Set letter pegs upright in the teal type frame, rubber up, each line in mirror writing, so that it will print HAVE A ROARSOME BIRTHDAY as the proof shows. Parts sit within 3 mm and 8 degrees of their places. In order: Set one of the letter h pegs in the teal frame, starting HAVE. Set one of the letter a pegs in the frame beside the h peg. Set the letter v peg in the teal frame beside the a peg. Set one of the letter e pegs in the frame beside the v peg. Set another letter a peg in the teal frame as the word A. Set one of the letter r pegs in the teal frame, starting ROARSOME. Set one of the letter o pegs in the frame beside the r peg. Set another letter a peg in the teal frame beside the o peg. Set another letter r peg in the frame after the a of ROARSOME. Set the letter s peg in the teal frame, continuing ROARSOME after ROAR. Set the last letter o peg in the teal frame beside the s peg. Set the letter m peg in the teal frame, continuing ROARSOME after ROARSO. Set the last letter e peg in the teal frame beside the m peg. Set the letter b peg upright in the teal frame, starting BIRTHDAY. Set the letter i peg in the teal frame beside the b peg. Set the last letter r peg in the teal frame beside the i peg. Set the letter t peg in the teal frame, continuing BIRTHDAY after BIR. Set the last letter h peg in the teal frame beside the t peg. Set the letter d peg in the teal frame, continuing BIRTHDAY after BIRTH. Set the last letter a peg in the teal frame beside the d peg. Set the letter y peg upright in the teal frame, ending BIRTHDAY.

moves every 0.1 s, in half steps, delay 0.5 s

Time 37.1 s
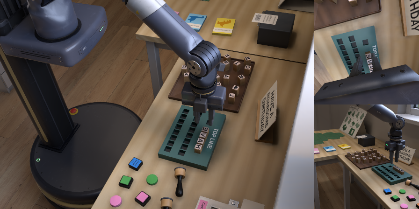C546 R513701425500600500596500472028e460592467

R488500618500400500500
R489504601500414500500
R491512579500432500500
R492516551500456500500
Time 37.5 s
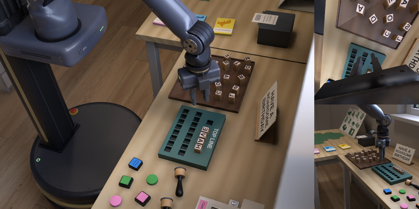C546 R511701447500600500594500535028e461583477

R495518526501478502500
R496514509503492501500
R498506501502498499500
hold
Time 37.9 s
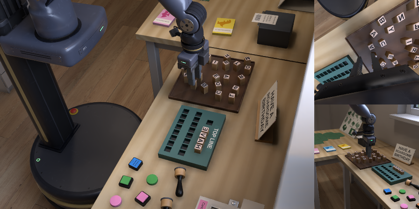C546 R509702470500600499551500586028e462576490

R497500499
hold
hold
hold
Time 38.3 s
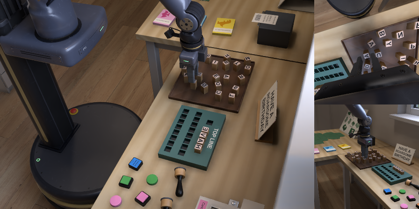C546 R509705476500600500536500593028e464576493

R500504500
R500512500
R497520499
R497522499
R498518501
R498514501500500500472
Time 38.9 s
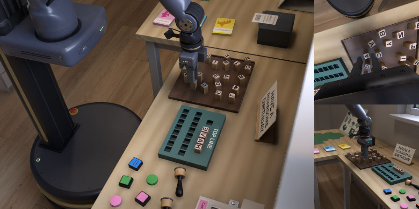C546 R509705475500600500536500593028e464577493

hold
hold
hold
R499496498
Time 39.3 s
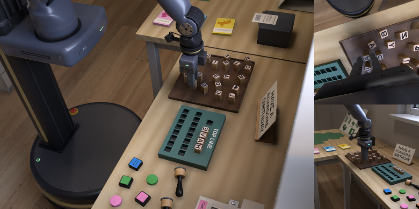C546 R509709475500600500536500593028e466579492

R499488498
R497474499
R497452499500498500500
R499436494500492500500
